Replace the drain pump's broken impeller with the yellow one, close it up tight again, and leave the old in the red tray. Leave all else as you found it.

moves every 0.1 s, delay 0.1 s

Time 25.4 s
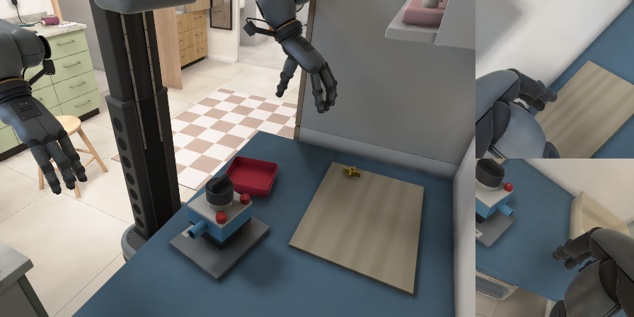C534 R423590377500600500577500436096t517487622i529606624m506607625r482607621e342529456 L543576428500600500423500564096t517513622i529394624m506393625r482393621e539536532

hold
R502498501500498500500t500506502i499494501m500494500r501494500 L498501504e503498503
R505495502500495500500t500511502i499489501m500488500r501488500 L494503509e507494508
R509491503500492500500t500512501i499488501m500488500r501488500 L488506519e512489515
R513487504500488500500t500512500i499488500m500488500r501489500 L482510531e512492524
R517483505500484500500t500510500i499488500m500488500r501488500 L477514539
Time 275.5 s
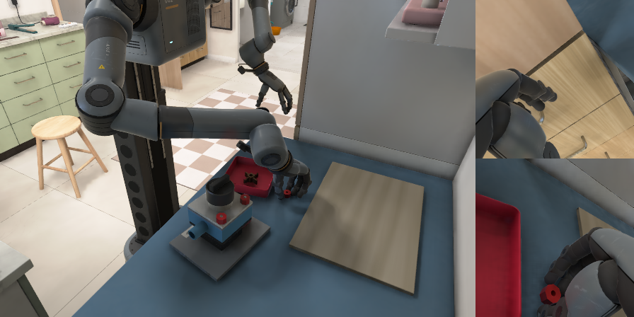C534 R540641422500600500574500567022t517527623i525566625m506566624r486566621e437572403 L538633540500600500410500543096t517513622i529394623m506393625r482393621e517537626

Rt500503500i500495500m500495500r500495500
Rt500503500i500495500m500495500r500495500
Rt500499500i500499500m500499500r501494500
Rt500505499i500498499
Rt501511497i500496498m500499499
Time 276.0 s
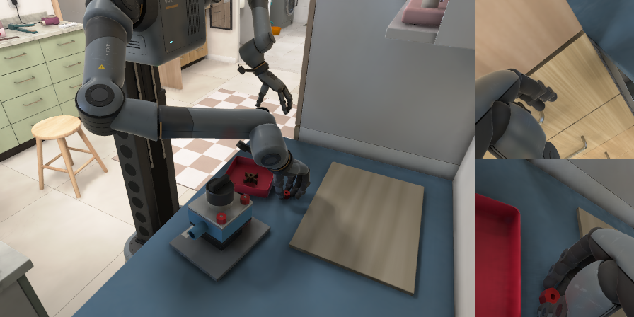C534 R540641422500600500574499567016t517528624i525560625m506560625r486558621e437572403 L538633540500600500410500543096t517513622i529394623m506393625r482393621e517537626

Rt501514496i500494497m500497498
hold
R500498500i499492498m500495498r500499500
R500494500
R500483499
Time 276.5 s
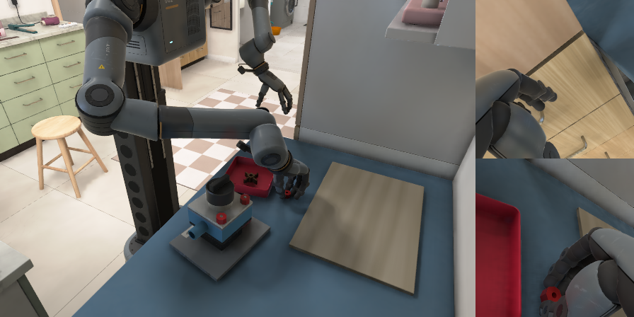C534 R540640422500600500574500567013t516531623i525560624m506561624r487555621e437572403 L538633540499600500410500543096t517513622i529394623m506393625r482393621e517537626

R498471499
R493462496500499500500
R487457493500498501500e487475487
R479457488500497500500
R472461483500496500500
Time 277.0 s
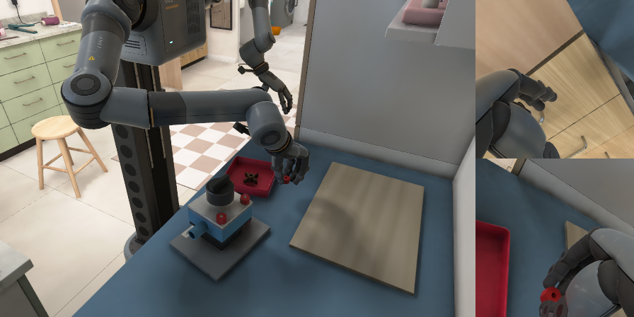C534 R537625421500600500574500568013t516531623i525560625m506561625r487554621e433565399 L538633540499600500410499543096t517513622i529394623m506393625r482393621e517537626

R465470480500495501500
R461477478501495501500
R459482476501495500500
R457485475500494500500
R457487475500494500500
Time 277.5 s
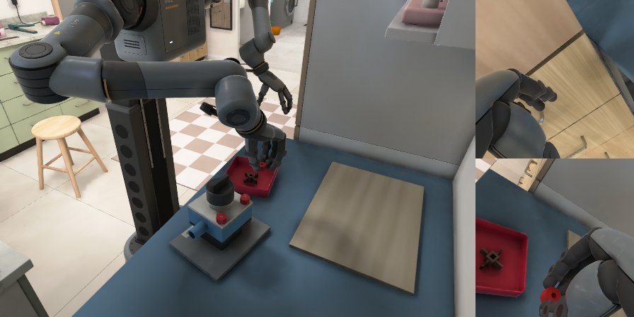C534 R518610410500600500568500574013t516531623i525560625m506561625r487554621e416549395 L538633540499600500410499543096t517513622i529394623m506393625r482393621e517537626

R457487475500495501500
R462488478500495501500
R468490481501496501500e486470505
R479496487501497500500t503511497e492477504
R490501493e496492502
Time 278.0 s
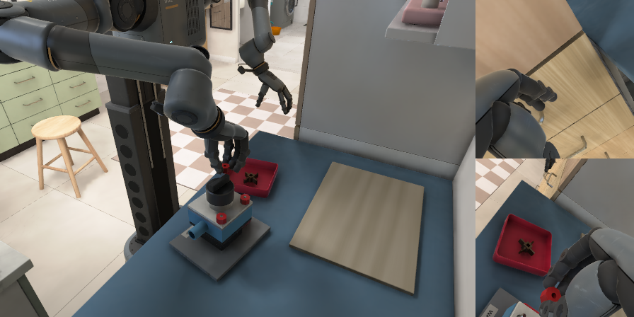C534 R497603398500600500561500580013t516531623i525560625m506561625r487554621e403532398 L538633540500600500410500543096t517513622i529394623m506393625r482393621e517537626

R496503497e500499500
R499502499500500501500e500501500
hold
Rt500507499i500494498m500497499
hold
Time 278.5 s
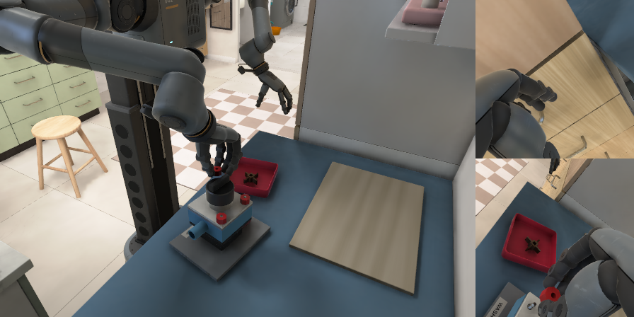C534 R495604396500600500559500580013t518531623i525560625m506560624r487554621e402530398 L538633540499600500410499543096t517513622i529394623m506393625r482393621e517537626

Re498509500
Rt501508498i500495499e494522501
R499501500e493531503
Re492536505
Re496539506
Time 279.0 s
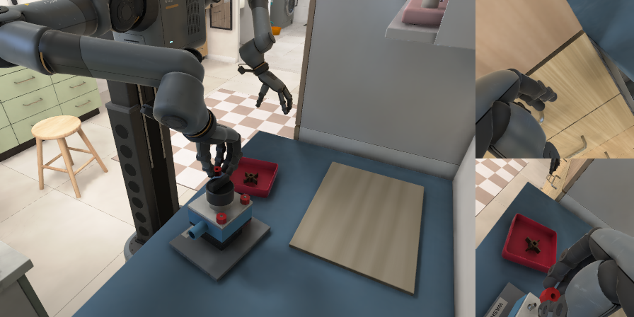C534 R495604396500600500559500580013t517530624i525560625m506560625r487554621e400542399 L538633540499600500410499543096t517513622i529394623m506393625r482393621e517537627

Re499542508
Re502540509
R500501501e504540511
Re506537512
hold
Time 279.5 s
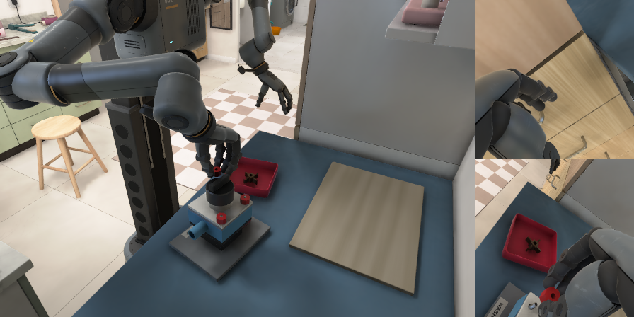C534 R495604396500600500560500580013t517530623i525560625m506560625r487554621e401564405 L538633540499600500410499543096t517513622i529394623m506393625r482393621e517537626

hold
hold
R500502500
R500504500
R499505500501500501500
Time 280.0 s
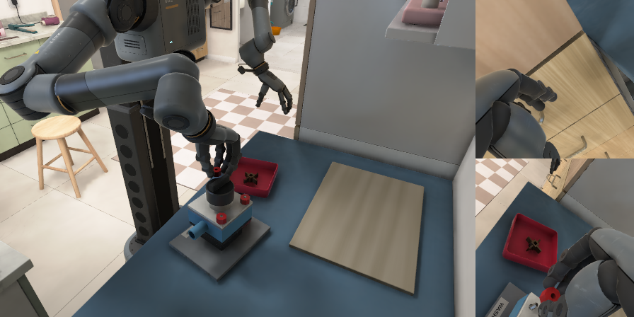C534 R495604396500600500560500580013t517530623i525560625m506560625r487554621e401565405 L538633540500600500410500543096t517513622i529394623m506393625r482393621e517537626

R499506500
R500506500
R500506500
R500505500500500501500
R500505500
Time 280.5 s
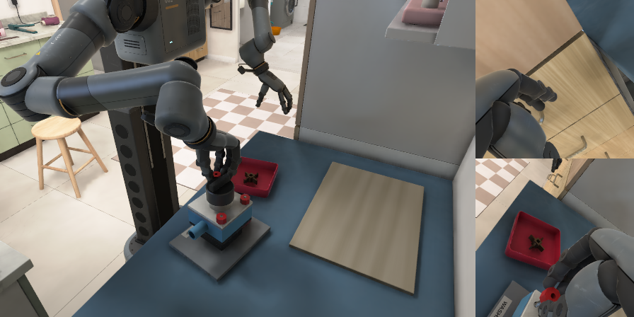C534 R495607396499600501560500580013t517530623i525560625m506560625r487554621e401566405 L538633540499600500410500543096t517513622i529394623m506393625r482393621e517537626

R500505500
R500506500
R499506500
R499506500
R500506500
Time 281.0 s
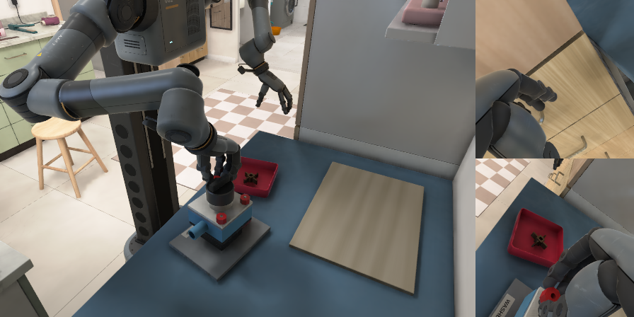C534 R495610396498600501560500580013t517530623i525560625m506560625r487554621e402566406 L538633540500600500410500543096t517513622i529394623m506393625r482393621e517537626

R500506500
R500505500t501509498i500494498
hold
Rt501509497
Rt501510497i499493497m500496498
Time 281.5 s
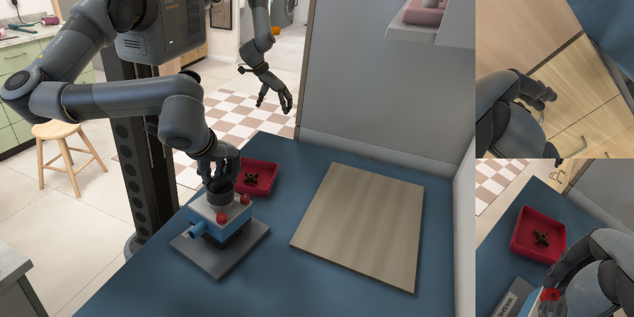C534 R495613396498600501559500580013t517531623i525560625m506561625r487554621e402567406 L538633540499600500410499543096t517513622i529394623m506393625r482393621e517537626

hold
Rt501506499i500496499m500498499
Rt500501500i500499500m500499500
R500498500t500499500i500501500m500501500r500501500
Rt500498500i500501500m500502500r500502500
R500499499500502500500t500498500i500502500m500502500r500503500
R499501498499507499500t500497500i500502500m500503500r500503500
R499502498499511499500t500493500i501509500m500507500r499510500
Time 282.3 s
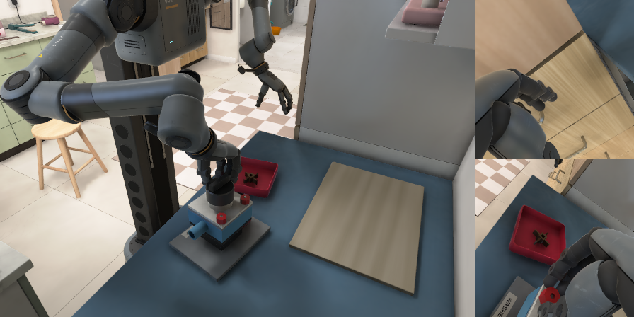C534 R495612396498600501560500580018t517528624i525562625m506563625r487556621e402567406 L538633540500600500410500543096t517513622i529394623m506393625r482393621e517537626

R499501499499512499500t500495500i501510499m500507500r499511500
R503501501500511500500i501508499r499511500
R510501507500506500500i500502500
R511500513i500499500
R500499518i500498500
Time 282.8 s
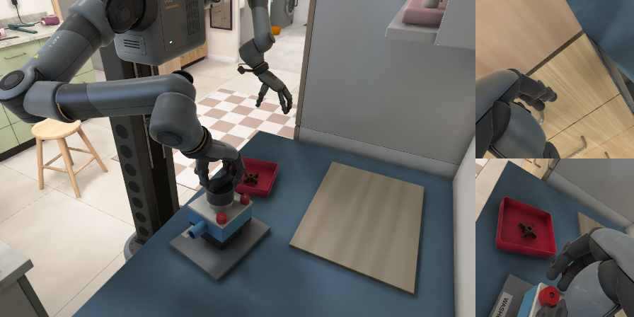C534 R496613397499600500574500568032t516523624i526573624m506570625r485570621e398568408 L538633540500600500410500543096t517513622i529394623m506393625r482393621e517537626

R483500517t501504500
R466500507t502508499i500499500
R468499491
R497500475t500501500
R524501474
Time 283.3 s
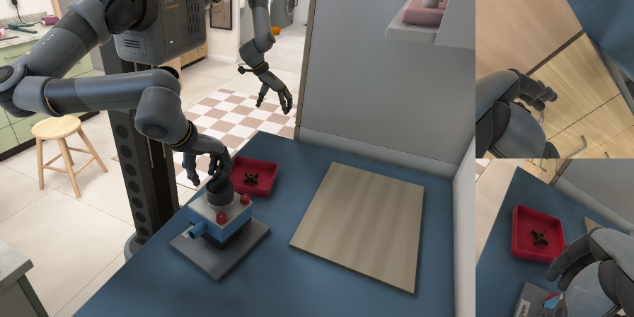C534 R487613401500600500574500568031t517523623i526571624m506570625r485574622e389567413 L538633541500600500410500543096t517513622i529394623m506393625r482393621e517537626

R533502492r501492499
R525502512r500498500
R504500523
R483497520r500501500
R466498509t503507499
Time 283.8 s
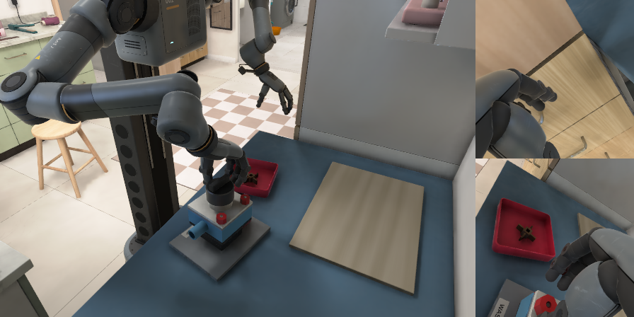C534 R497613399499600500574501568038t514517624i526571624m506571625r485570621e397568409 L538633540499600500410499543096t517513622i529394623m506393625r482393621e517537626

R469499491
R498501474
R524502472
R533502492t499499500r501492499
R525502512m500495498r500498500
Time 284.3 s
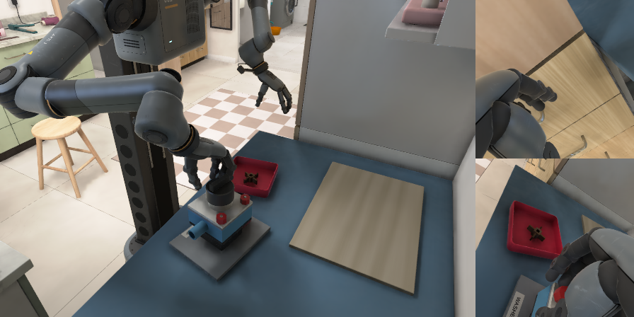C534 R491613396500600500573500568033t517524623i526571624m506575626r485572621e395567410 L538633541500600500410500543096t517513622i529394623m506393625r482393621e517537627

R504499523m500498499
R483498520
R466499508t502507500
R470499490
R498501474t501501500m500501500
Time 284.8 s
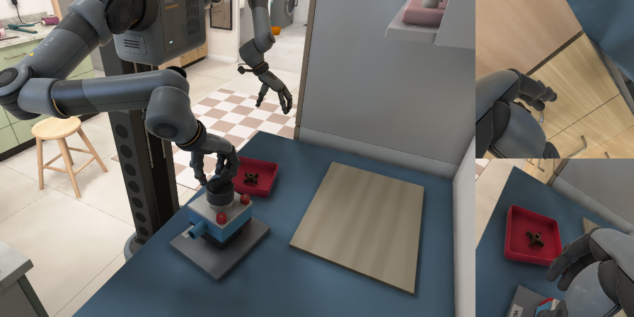C534 R490613402500600499574500568032t516522623i526571624m506570624r485570621e391567412 L538633541500600500410500543096t517513622i529394623m506393625r482393621e517537626

R524502473
R533502492r501492498
R525501512m500495499r500498499
R504499523m500498500
R483497520t500502500
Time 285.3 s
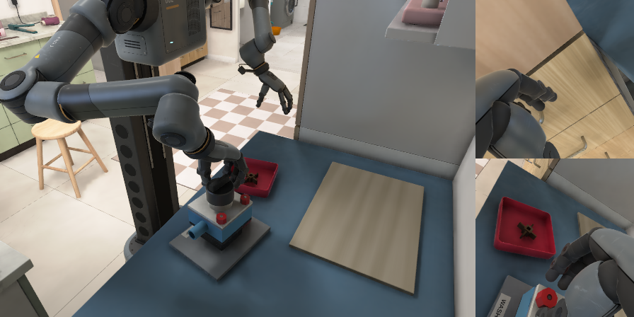C534 R497614397499600500573501568034t517521624i526571624m506571624r485570621e398568408 L538633540499600500410499543096t517513622i529394623m506393625r482393621e517537627

R466498508t502507499
R470500490t501503500
R498501474t500501500
R524502472
R533503492r501493499
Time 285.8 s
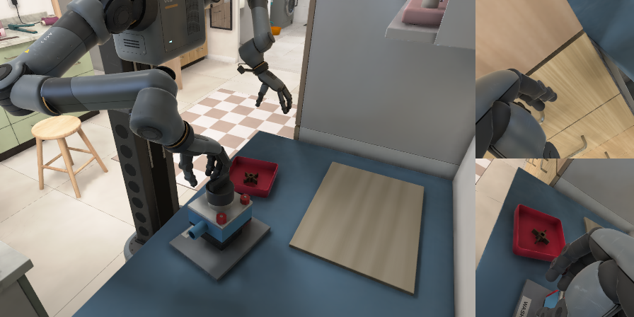C534 R488612398500600500573500568031t517523624i526571624m506571625r485576621e391567412 L538633541500600500410500543096t517513622i529394623m506393625r482393621e517537626

R525502512r500498500
R505499523
R483498520r500501500
R466499508t502507499
R469499491
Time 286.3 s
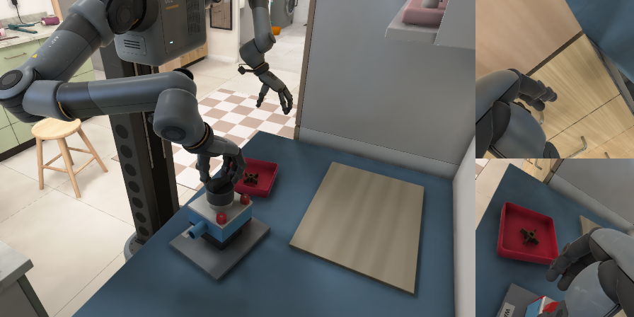C534 R494613402500600500574500568034t516520624i526571624m506570625r485570621e395567410 L538633540499600500410499543096t517513622i529394623m506393625r482393621e517537626

R498500474t501501500
R524502473
R534503492t500499500r501493500
R526502511r500498500
R505499522e496498501
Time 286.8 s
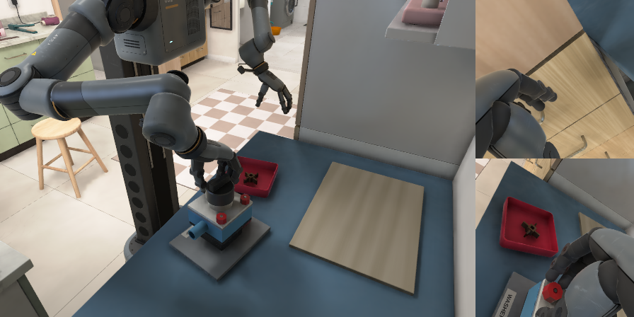C534 R495613396500600500573500568031t517523623i526571624m506572625r485571621e397567408 L538633541500600500410500543096t517513622i529394623m506393625r482393621e517537627

R483498520t500502500
R465498509t502507500
R469499491
R498501474t500501500
R525502472
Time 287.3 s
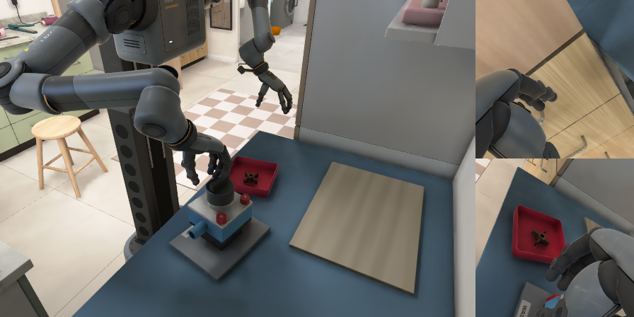C534 R487612400500600500573500568031t517523624i526571624m506570624r485576621e391566411 L538633541500600500410500543096t517513622i529394623m506393625r482393621e517537626

R533503491r501494499
R525502511m500495499r500498500
R504500523
R483498520
R466498509t502507499r500501500
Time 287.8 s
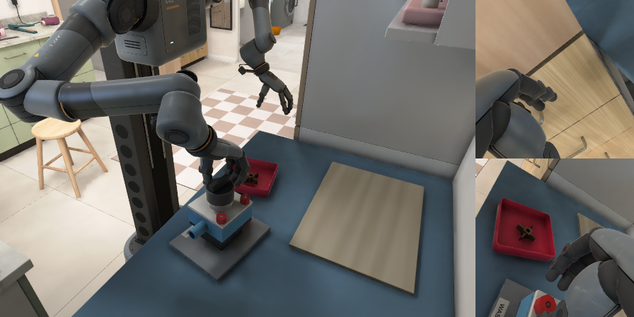C534 R497613399499600500573501568037t515517624i526571624m506570624r485570621e397566408 L538633540499600500410499543096t517513622i529394623m506393625r482393621e517537626

R470499490
R499501474t501501500
R524502473
R533503492t500499500r501494499
R525502511r500498500
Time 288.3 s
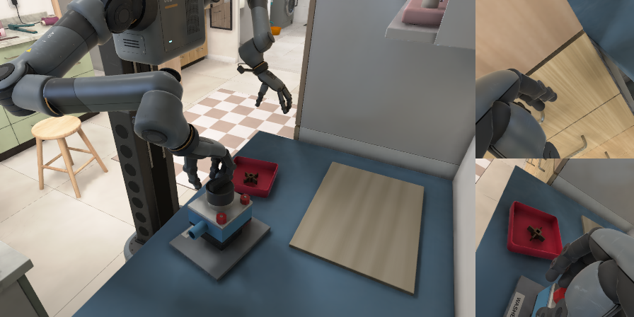C534 R491613396500600500573500568033t517524623i526571624m506575625r485572621e394566409 L538633541500600500410500543096t517513622i529394623m506393625r482393621e517537627

R505499522
R483498520t500502500
R466499509t502507500
R469499491t501504500
R498500473t500501500
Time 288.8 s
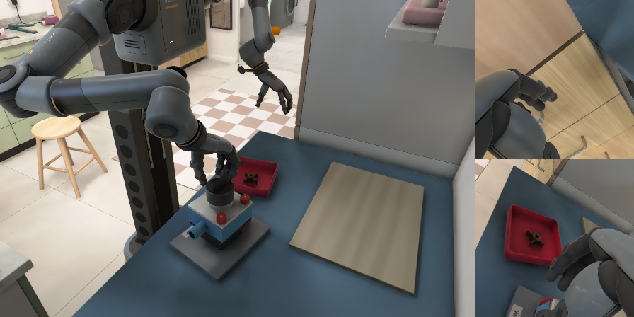C534 R488613402500600500574500568031t517523624i526571624m506570624r485571621e389565412 L538633541500600500410500543096t517513622i529394623m506393625r482393621e517537626

R522502470500497501500
R523505485500490501500r500495499
R515505498500488501500
R506501504500493500500e509497494
hold
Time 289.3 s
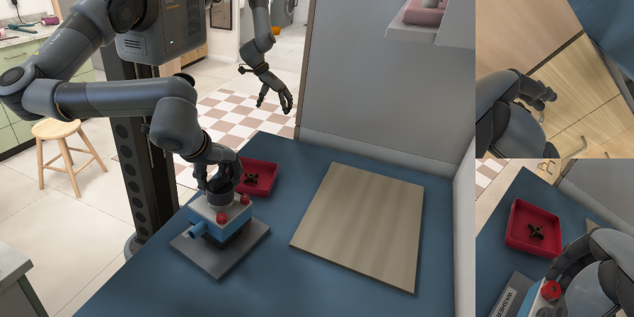C534 R495614395499600500565500576031t517523624i526571624m506571624r485570621e399566407 L538634540499600500410499543096t517513622i529394623m506393625r482393621e517537627

R499499502
Rr500501500
hold
hold
R501500499
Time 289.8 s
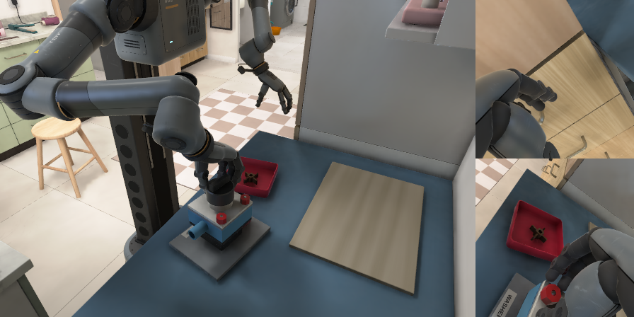C534 R495614395500600500564500577031t517523624i526571624m506570624r485571621e399565406 L538633540499600500410499543096t517513622i529394623m506393625r482393621e517537626

hold
R500500500
hold
hold
R508499505500507500500
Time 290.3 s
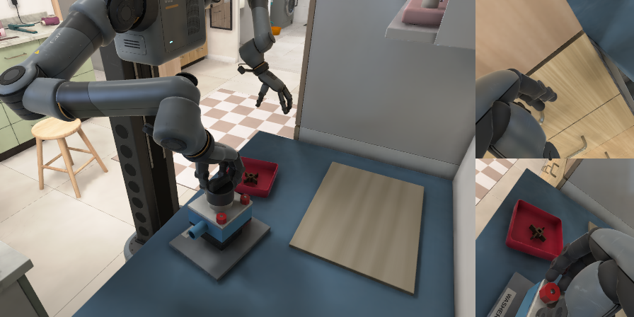C534 R495614395500600500564500577031t517523624i526571624m506570624r485571621e400565406 L538633541500600500410500543096t517513622i529394623m506393625r482393621e517537626

R513498511500514500500
R503498517500511500500
R488499519
R471500510t502506499
R464499496t502506499
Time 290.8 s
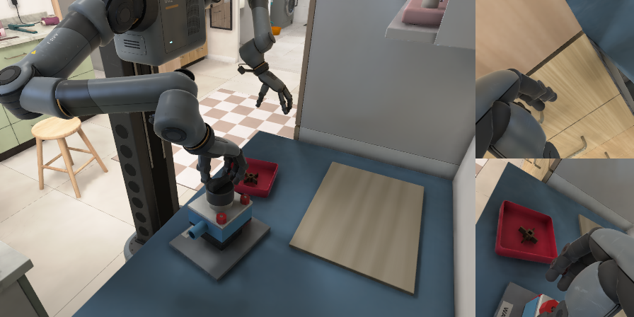C534 R494613402500600500574500568033t516521624i526571624m506570624r485571621e392565410 L538633540499600500410499543096t517513622i529394623m506393625r482393621e517537626

R487499479t501501500
R517501472r500498500
R532502486r501493499
R530502505r500497500
R511501520r500499500
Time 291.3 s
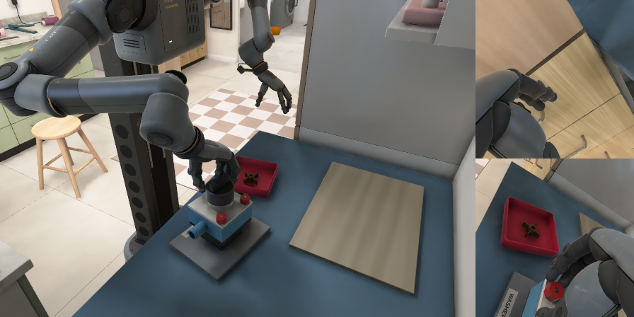C534 R494613395500600500573500568032t517523624i526571624m506572625r485571621e396565407 L538633541500600500410500543096t517513622i529394623m506393625r482393621e517537627

R489499522
R469499513t501506499r500501500
R464499497t501506499
R489500478t500502500
R518501470
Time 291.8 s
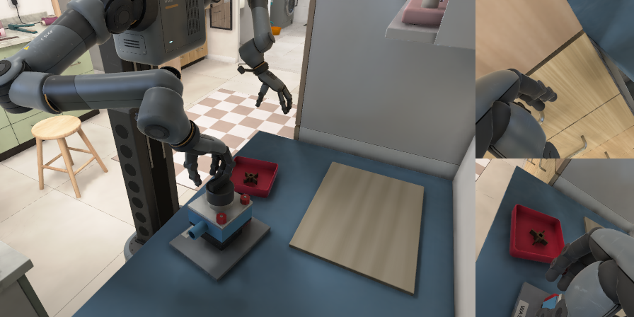C534 R487613401500600500574500568031t517523623i526571624m506570624r485572621e389564412 L538633541500600500410500543096t517513622i529394623m506393625r482393621e517537626

R532502485t500499500r501493499
R530502505
R510501520r500499500
R489498522
R469498513t501506500
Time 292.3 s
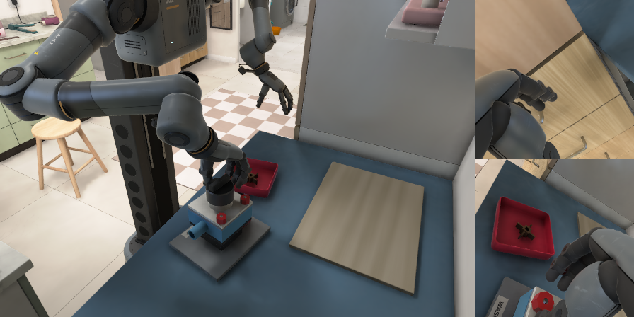C534 R497614398499600500574501568036t516518624i526571624m506570624r485570621e398565407 L538633540499600500410499543096t517513622i529394623m506393625r482393621e517537626

R464499496
R489501478t500501500
R518502470r500499500e524498484
R531503485r500494499
R530503505r500498500
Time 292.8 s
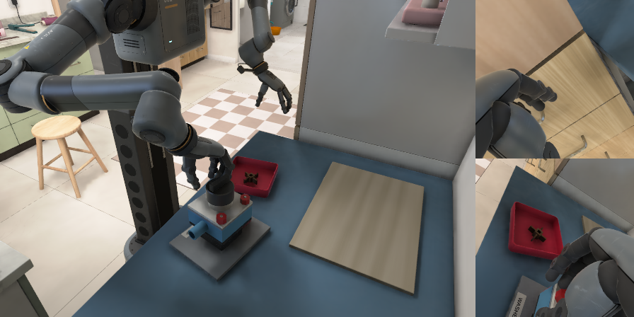C534 R490613396500600501573499568034t517523624i526571624m506576625r485572621e393564409 L538633541500600500410500543096t517513622i529394623m506393625r482393621e517537627

R511501520
R490498520r500501500
R477498505t502506500
R475499486
R492501476t500502500
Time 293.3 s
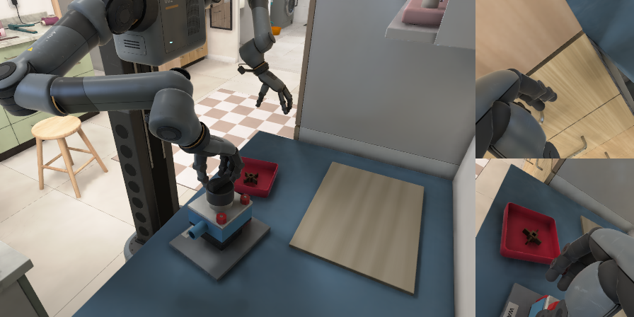C534 R492613400500600500574500568032t516522624i526571624m506570624r485571621e393563408 L538633541500600500410500543096t517513622i529394623m506393625r482393621e517537626

R511501479
R523502493t500499500
R524502512m500492498
R509500522i500498500m500498500
R490498520
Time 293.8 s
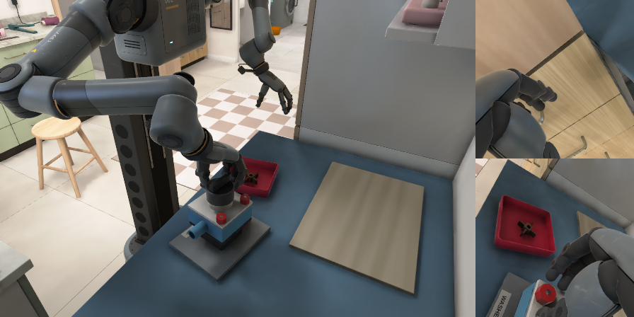C534 R497614396499600500573500568031t517523624i526571625m506570624r485571621e398564406 L538633540499600500410499543096t517513622i529394623m506393625r482393621e517537627

R478499504t501505499m500501500
R476499485m500501500
R491500477e499495498
R510501480
R522502494m500492499
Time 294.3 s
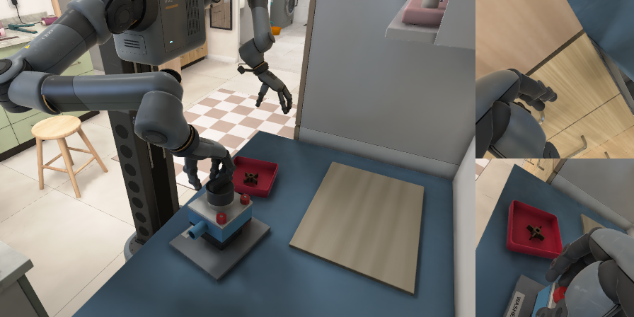C534 R490613396500600500573500568034t517523623i526570625m506577626r485571621e392563409 L538633541500600500410500543096t517513622i529394623m506393625r482393621e517537626

R524502512t500499500m500492498
R510500521m500498500
R491499520
R477499505t501505500m500501500
R475499486t501505500
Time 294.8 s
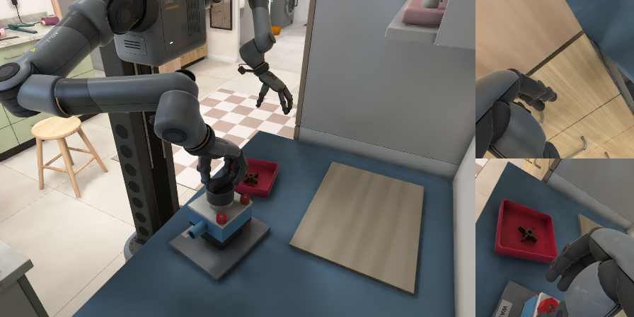C534 R494613401499600500574500568033t516521623i526570625m506570625r485571621e393563408 L538633540499600500410499543096t517513622i529394623m506393625r482393621e517537626

R491500477t500502500
R511501480
R523502494m500492499
R524501512m500491498
R509500521m500498500
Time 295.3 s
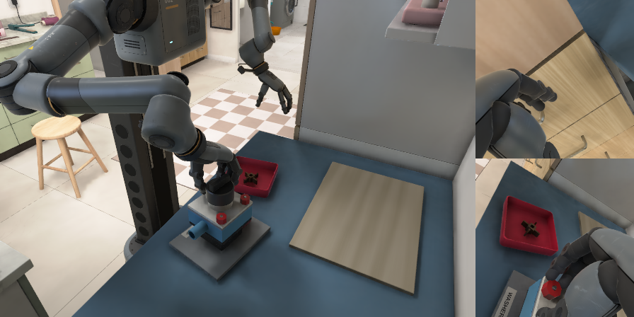C534 R494613395500600500573500568032t517523623i526571625m506572625r485571621e396563407 L538633541500600500410500543096t517513622i529394623m506393625r482393621e517537627

R491499520
R478499504
R476499486t502505500m500501500e484493506
R491500477t501501500
R509501479500499500500
